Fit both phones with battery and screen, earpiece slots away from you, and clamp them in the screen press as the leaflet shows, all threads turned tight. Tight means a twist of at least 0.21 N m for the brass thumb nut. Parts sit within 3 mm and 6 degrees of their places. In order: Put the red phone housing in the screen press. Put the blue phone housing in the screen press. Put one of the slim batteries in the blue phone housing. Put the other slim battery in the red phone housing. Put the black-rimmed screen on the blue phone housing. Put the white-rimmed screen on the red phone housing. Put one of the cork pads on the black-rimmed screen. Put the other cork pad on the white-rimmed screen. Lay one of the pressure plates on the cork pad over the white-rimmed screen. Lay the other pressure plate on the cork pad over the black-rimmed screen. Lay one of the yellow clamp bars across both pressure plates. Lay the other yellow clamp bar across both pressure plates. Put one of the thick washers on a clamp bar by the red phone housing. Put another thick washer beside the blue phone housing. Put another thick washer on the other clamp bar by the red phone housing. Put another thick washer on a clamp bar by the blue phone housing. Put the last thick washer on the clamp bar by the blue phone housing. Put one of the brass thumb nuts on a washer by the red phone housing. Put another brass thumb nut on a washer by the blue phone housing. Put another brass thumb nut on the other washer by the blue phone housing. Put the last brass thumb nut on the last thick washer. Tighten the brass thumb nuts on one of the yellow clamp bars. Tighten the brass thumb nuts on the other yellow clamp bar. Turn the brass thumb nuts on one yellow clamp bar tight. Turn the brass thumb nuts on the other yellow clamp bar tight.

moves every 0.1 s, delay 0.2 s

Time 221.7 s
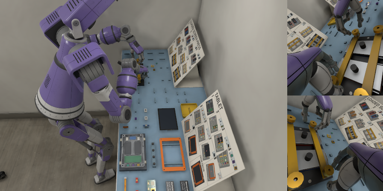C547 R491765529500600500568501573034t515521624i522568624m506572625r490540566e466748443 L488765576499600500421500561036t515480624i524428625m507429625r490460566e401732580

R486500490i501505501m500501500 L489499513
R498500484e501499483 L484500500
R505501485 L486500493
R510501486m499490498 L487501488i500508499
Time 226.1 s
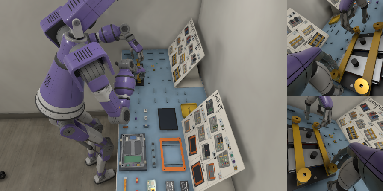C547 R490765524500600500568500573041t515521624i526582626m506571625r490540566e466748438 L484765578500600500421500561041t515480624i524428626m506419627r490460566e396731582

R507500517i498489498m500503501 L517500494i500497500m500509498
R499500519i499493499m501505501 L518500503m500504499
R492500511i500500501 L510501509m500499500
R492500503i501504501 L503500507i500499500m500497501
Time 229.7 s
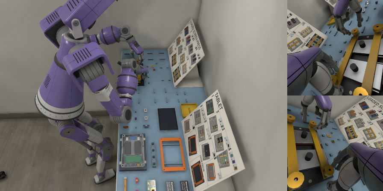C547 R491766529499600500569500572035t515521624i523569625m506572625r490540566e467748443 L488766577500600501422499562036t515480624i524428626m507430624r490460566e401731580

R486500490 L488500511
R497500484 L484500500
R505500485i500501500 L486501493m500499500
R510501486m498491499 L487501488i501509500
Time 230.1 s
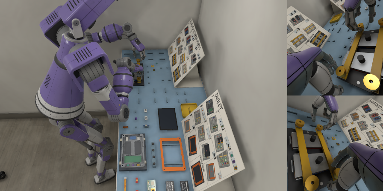C547 R485766528500600501569499573041t515521624i523572626m508581626r490540566e464749442 L487765583501600501421500562041t515480624i523420626m506427625r490460566e400730582

R511501486m498488498 L488501488i500511499
R512501487m499488498 L488501486i500512499
R513501491i498490499m500492498 L492501485i499510499m501508499
R511501505i498488499m500501500 L504501489i500502500m501511498
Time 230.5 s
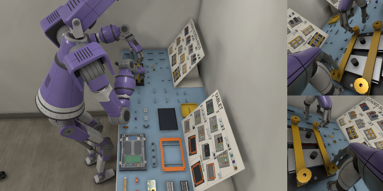C547 R490766524500600501569500572041t515521624i525582626m506571625r490540566e466748437 L484766578501600501421500562041t515480624i524428625m505419627r490460566e396731581

R506501518i499489499m500504501 L518500496i500497500m501510498
R491500524e501501523 L523500512
R479500519i500501500 L518500523i500497500m500499500
R478500505i500504500 L503500522m500497501
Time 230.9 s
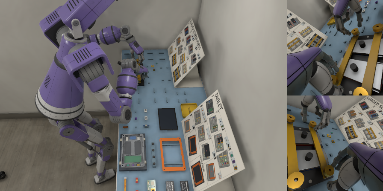C547 R491766529499600500569500572035t515521624i523569625m506573625r490540566e467748443 L488766577500600501422499562035t515480624i524428625m507430625r490460566e401731581

R485500491 L489499512
R497500484 L483500501m500498500
R505500485m500497499 L485500493
R510501486m500491498 L487501489i500508500
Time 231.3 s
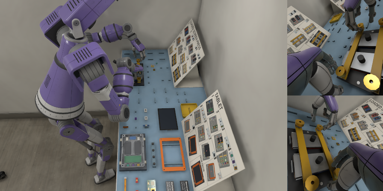C547 R485766528500600501569499573041t515521624i523573625m507581627r490540566e465749442 L487765583500600501421500562041t515480624i523420626m507427625r490460566e400730582

R511501486i500499500m499488498 L488501488i500511499
R512501487m500488498 L488501485i499512499
R513501491i498490499m500492498 L492501485i499510499m501508499
R511501505i498488499m500500499 L504501489i500503500m500510499
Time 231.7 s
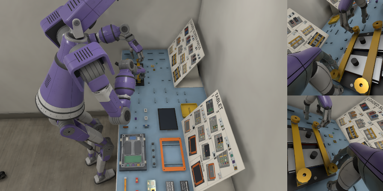C547 R490766524500600501569500572041t515521624i525582626m506571625r490540566e466748437 L484766578500600501421500562041t515480624i524428625m506419626r490460566e396731582

R506500518i499489499m500504501 L518500496i500498500m500509498
R491500524 L523500511i500496500m500505499
R479500520i500501500 L518500524m500499500
R478500505i500504500 L502500522m500497501
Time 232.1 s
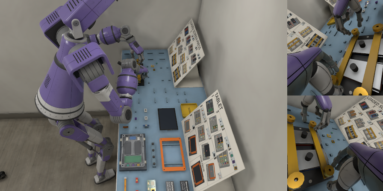C547 R491766529499600500569500572035t515521624i523569625m506572625r490540566e467748443 L488766577500600501422499562035t515480624i523429625m507430624r490460566e401731581

R485500490 L489499512
R498500483 L484500500
R505501485 L486500493
R510501486m498491498 L487501489i501508500
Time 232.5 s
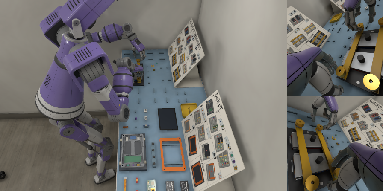C547 R485766528500600501569499573041t515521624i523573625m508581627r490540566e464749442 L487765583500600501421500562041t515480624i523420626m507427625r490460566e400730583

R511501486i500499500m498488497 L487501488i501511500
R512501487i499494500m499488497e509495488 L488501485i500512499
R513501491i498490500m500492498 L492501485i499510498m501508498
R511501505i498488499m501501500 L505501489i500502499m501511498
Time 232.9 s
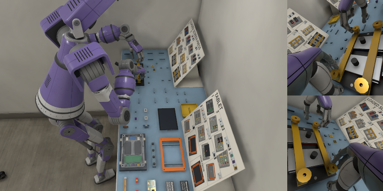C547 R490766524500600501569500572041t515521624i525582626m506571624r490540566e466748437 L484766578500600501421500562041t515480624i524428626m506419627r490460566e396731582

R506501518i498489499m501504501 L518501496i500497500m500509498
R491500524i499494499 L523500511i500496501
R478500520i500501500m500502501 L518500524m500499500
R477500505i501504501 L502499523m500497501
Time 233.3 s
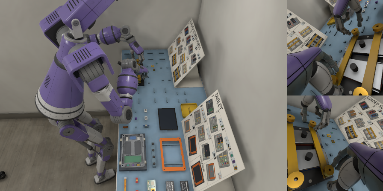C547 R491766529499600500569500572035t515521624i523569625m507572625r490540566e468747442 L488766577500600501422499562036t515480624i524428625m507430624r490460566e401731581

R486500490 L488500512
R498500484 L484500500
R505501485i500501500 L486501492
R510501486m499491498 L487501488i501508499
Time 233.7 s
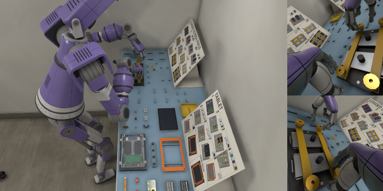C547 R485766528500600501569499573041t515521624i524572626m508581626r490540566e464749442 L487766583501600501421500562041t515480624i523420626m507427625r490460566e400730583

R511501486m498488498 L487501488i500511499
R513501487i498495499m499488498 L488501485i500512499
R514501491i497490499m499491498 L492501485i499510498m501508498
R511501504i497488498m500499500 L504501488i500503500m500510498
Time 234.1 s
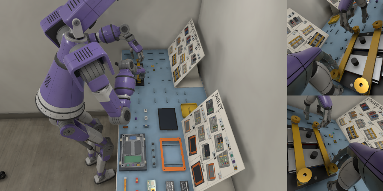C547 R489766524500600501569500573041t515521624i525582626m506571625r490540566e466748437 L484766578501600501421500562042t515480624i524427625m506419627r490460566e396731582

R507500517i499490498m500503501 L517500495i500497500m500509498
R499500518i500495499m501504501 L518500503i500496501m500504499
R493500511i501500500 L510500509m500499500
R492500504i501503501m500502500 L503500507m500497501
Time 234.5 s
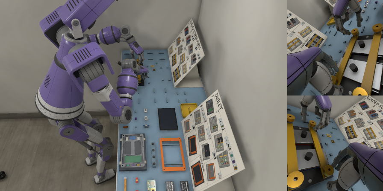C547 R492766528500600500569500572035t515521624i523569624m506572625r490540566e468747441 L488766576500600501421499562036t515480624i524428625m506430624r490460566e400731581

Ri501504501m500501500 Li500499500
Ri500503501
hold
hold
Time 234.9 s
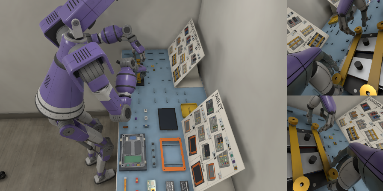C547 R490766529500600500569500572037t515521624i524573625m506573625r490540566e467748443 L488766577500600501422500562038t515480624i524427625m506427625r490460566e401731581

hold
R492500505 L505500508
R485500509499499500500 L508500516499500500500
R484500502 L500500516
R490500490e499501489 L488500510
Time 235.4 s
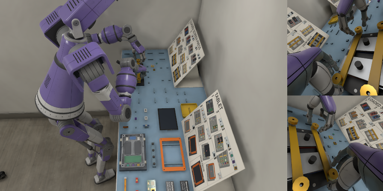C547 R488766530500600500569500572037t515521624i524573625m506573625r490540566e466748444 L490766579500600501421500562038t515480624i524427625m506427625r490460566e403730582

R498500483 L484500500
R505500485 L486500492i500503500e487505497
R509501486m499491499 L487500488i500508499
R510501487m498488498 L488500488i500511499
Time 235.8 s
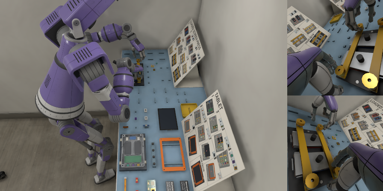C547 R486766528500600500568500573042t515521624i524574626m508582627r490540566e466748440 L487766582501600500421501562042t515480624i523419626m506427625r490460566e399730582

R512502487i498494499m499488497 L488501486500500501500i500512499
R513501491i498489499m499492498 L492501485i500509499m501508498
R511501504i498487498m500501500 L505501489i500502500m501510498
R505500518i499489498m501504501 L518500496i500497500m500509498
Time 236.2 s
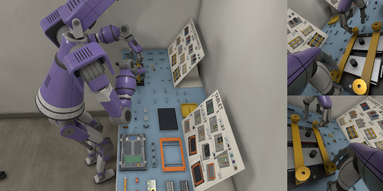C547 R490766523500600500568500573040t515521624i525581626m506570624r490540566e468747436 L483766577500600500421500561040t515480624i524430625m506420627r490460566e395732581

R491500524i499494499m501504501 L523500512i500496501m500502500
R479500521i500499500 L518500523m500499500
R478500505i501504501 L502500522m500497501
R486500490i501505501 L488500512
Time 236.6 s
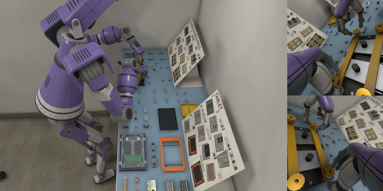C547 R490766530499600499568501573035t515521624i523568624m506573625r490540566e467748444 L489766578500600500421500561036t515480624i524428625m507429625r490460566e403731581

R497500483 L484500501
R505501485 L486500493i500503499
R510502486m498490498 L487501488i500508499
R511501486m498488498 L487500488i500511498
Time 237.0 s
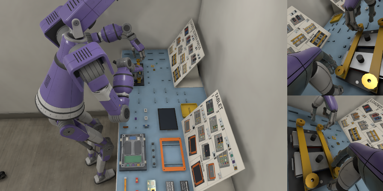C547 R485766528500600500568500573042t515521624i524573625m508582627r490540566e465748440 L487766582500600500421501561042t515480624i524419626m507427625r490460566e399730582

R513501487m499488498 L488501486i499512498m500504499
R513501491i497490499m500492498 L492501485m501509498
R511501504i497487499m501500500 L505501488i500502500m501511498
R505500518i498489499m500503501 L519500496i500497501m500509498
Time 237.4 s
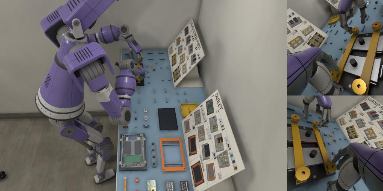C547 R490766523500600500568500573040t515521624i525581626m506570625r490540566e467747437 L483766577500600500421500561040t515480624i524430624m506419627r490460566e395732581

R492500525i499493499m500504501e500501523 L524500512i500496501m500503499
R479500520i500499500e494503519 L518500524m500499500
R478500504i501504501 L502499523m500497501
R485500490i501505501 L488500512
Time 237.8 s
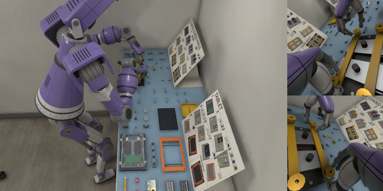C547 R490766530499600499568501573034t515521624i522568624m506572625r490540566e467748444 L489766578500600500421500562036t515480624i524428625m506430624r490460566e403730581

R497500484 L484500500
R505501485 L486500492
R510501486m499491499 L487501488i501508499
R511501486m499488498 L487501488i501511499
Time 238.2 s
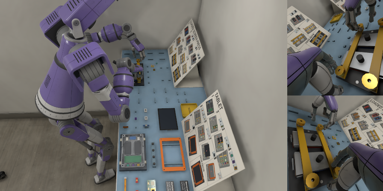C547 R485766528500600500568500573042t515521624i524573626m507582627r490540566e466748440 L487766582500600500421501561041t515480624i523419626m506427625r490460566e399730582

R513501487i498494499m499487497 L488501486i500511499
R513501491i498490499 L492501485i499509499m501508498
R511501504i498487498m501500500 L505501489i500501500m501511498
R505501518i499489498m501504501 L518500496i500497500m500509498
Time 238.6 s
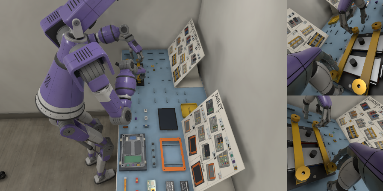C547 R490766524500600500568500573040t515521624i525581626m506570624r490540566e468747436 L483766577500600500421500561040t515480624i524429625m506419627r490460566e395732581

R491500524 L523500512i500496501m500503500
R479500520i500498500 L518500524m500499500
R478500505i500504501 L503499523m500497501
R486500490 L488499511
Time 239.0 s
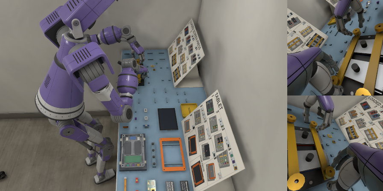C547 R490766530499600499568501573034t515521624i523568624m507572625r490540566e467748444 L489766578500600500421500562036t515480624i524427625m507430625r490460566e403730581

R497500484i500504501 L484500500
R505500485 L486501492
R510501486m498491499 L487501488i501508499
R512501486i500499500m497488498e508496486 L488501488i501511499
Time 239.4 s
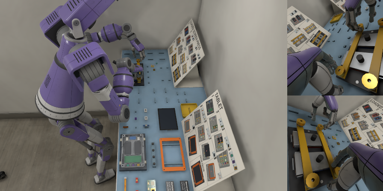C547 R485766528500600500568500573041t515521624i523573625m508582626r490540566e465748440 L487766582501600500421501561041t515480624i523419626m507427625r490460566e399730582

R514501486i499495499m498487498 L488501485i500512498
R515501490i498491499m499490498 L491501484i499510498m501507498
R512501503i497488499m500499500 L504501487i499504499m501510498
R505500518i498490499m501503501 L518500496i500498501m500509498
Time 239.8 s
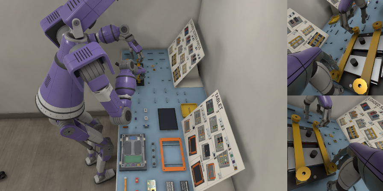C547 R490766524500600500568500573040t515521624i525581626m506570625r490540566e468747436 L483766577500600500421500561040t515480624i524429625m506420627r490460566e395732581

R491500524i499494499m501504501 L523500512i500496501m500504499
R479500520i500499500 L518500524m500499500
R478500504i501503501 L502499522i500498500m500497501
R485500490i501504501m500501500 L488499512
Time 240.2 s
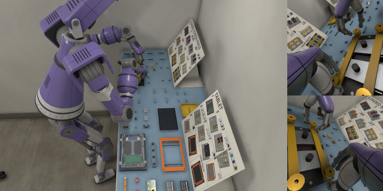C547 R490766530499600499568501573035t515521624i523569625m506572625r490540566e467748444 L489766578500600500421500561036t515480624i524428625m506430624r490460566e403730581

R498500484 L484500500
R505501485 L486501493
R510501486i500501500m499490498 L487501489i500508499
R511501486m498488498 L487501487i500511499
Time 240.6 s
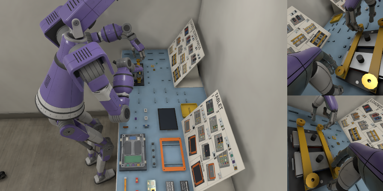C547 R486766528500600500568500573041t515521624i524573626m507582627r490540566e466748440 L487766582500600500421501561041t515480624i523419626m506427625r490460566e399730582

R515501486m498486497 L488501484i500513499
R515501490i497491499m499488497 L491501483i500512499m501507499
R513501503i496488499m500497499 L503501487m502510498
R506500517i498490498m501503501 L517500495i500498500m501509498
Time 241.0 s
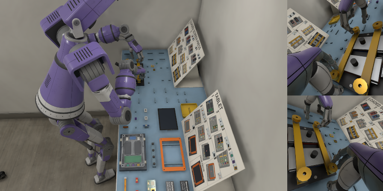C547 R490766524500600500568500573040t515521624i525581626m506570624r490540566e468747436 L483766577500600500421500561041t515480624i524429625m506420627r490460566e395731581

R499500518m501505502 L518500504i500495501m500503499
R493500511i501501500 L510500509m500499500
R492500503i501504501 L503500507m500497501
Rm500501500e502500500
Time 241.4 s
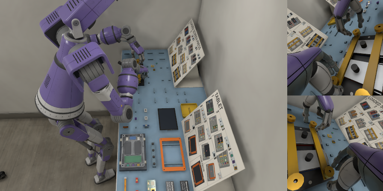C547 R492766528499600499568501573035t515521624i522569624m506572625r490540566e468747442 L488766576500600500421500561036t515480624i524428625m507429625r490460566e401731581

R500500500
hold
hold
hold
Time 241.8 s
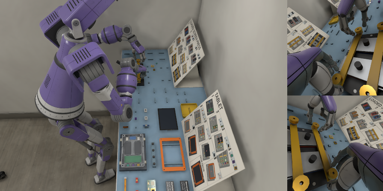C547 R490766529500600499568501573037t515521624i523573625m506573626r490540566e469747442 L488766577500600500421500562038t515480624i524427626m507427625r490460566e401731581

hold
R500501501t500499500i500501500 L501502500t500501500i500499500
R501503501501497500500t501500500i501500500 L501503500501497500500t500499500i500500499
R501503501501479500500i501500500 L501502499501483501500e492508492
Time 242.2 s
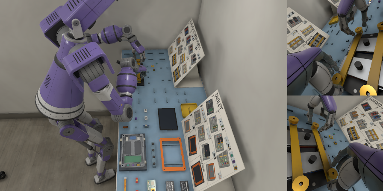C547 R490766529500600499568501573037t515521624i523573625m506573625r490540566e469747442 L488766577500600500421500562038t515480624i524427626m507427625r490460566e401731581

R500502499500460500500i500499500 L500501499500468500500t500499500i500501500
R501500499500449500500 L500500499500459500500
R501500499500446501500 L500500500500460500500
R501499500500445501500 L500499500500473499500
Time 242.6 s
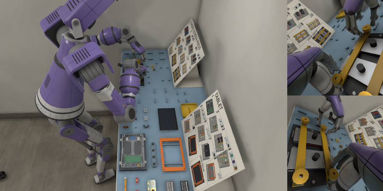C547 R490767529500600500538500592037t515521624i524573625m506573625r490540566e479742435 L489767577499600500407499536037t515479624i524427625m507427625r490460566e396735577

R501499500501450501500
R501499500501468501500 L500500501501498500500
hold
R500499499500497501500
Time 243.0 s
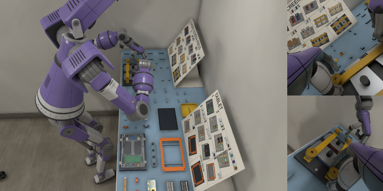C547 R490767529500600500468500595037t515521624i524572625m506573625r490540566e492732436 L489767577500600500400500505037t515479624i524428625m507427626r490460566e394738574

L500500499
R500500500
hold
hold
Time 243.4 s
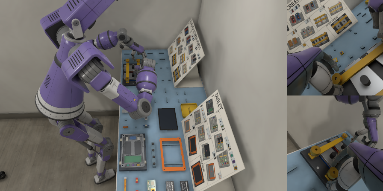C547 R491767529499600500463500593037t515521624i524572625m506573625r490540566e492732436 L489767577499600501400499505037t515479624i524428625m507427625r490460566e394738574

hold
R499501500
hold
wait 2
R501499497500500499500t500505500i500495500m500494500 L496500500t500495500i500506500m500506500
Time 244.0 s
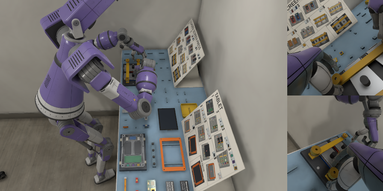C547 R490767529499600500463500593037t515521624i524572625m506573625r490540566e492732436 L489767577499600501400499505037t515479624i524428625m507427625r490460566e394738574

R501498494t500511500i500490500m500488500 L493500499499500500500t500489500i500511500m500512500
Rt499511500i500489500m500488500 Lt500494500i500506500m500506500
Rt500505499i499497499m500497498r500500499 Lt501491498i499504499m499504498r500500499
Rt501514495i498491497m499492495r500500497 L498501499t502482493i498510496m499511494r500500497
Rt503526488i497485494m499486492 Lt503471487i497516494m499517492
